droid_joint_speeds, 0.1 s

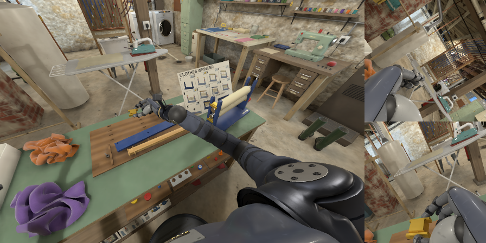R joints 34 29 -37 112 24 -45 90, 603 -26 209, 31 86 -42, 95 -28 13, 15, tips 15 26 124, 16 67 125, 7 45 62, -11 43 56, -22 42 51. L joints -22 14 42 138 81 -37 56, 414 340 291, 67 -72 17, -73 -68 -3, 96, tips 15 12 123, 21 -106 124, 4 -106 125, -13 -107 122, -28 -104 102. Torso joints 649. Base. Head -26 46. Camera 123 -35 582, 63 -30 -72, -43 -90 0

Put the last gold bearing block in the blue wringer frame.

[-0.32, 0.22, 0.49, 0.49, -0.36, -0.37, 0.59, 0.99, 0.000, 0.000, 0.000, 0.000, 0.000, 0.000, 0.000, 0.000, 0.000, 0.000, 0.000, 0.000, 0.000, 0.000, 0.000, 0.00, 0.01, 0.01, 0.00, -0.01, 0.00, 0.02, 0.00, 0.000, 0.000, 0.000, 0.000, 0.000, 0.000, 0.000, 0.000, 0.000, 0.000, 0.000, 0.000, 0.000, 0.000, 0.000, -0.004, 0.000, 0.000, 0.00, 0.00, 0.00]
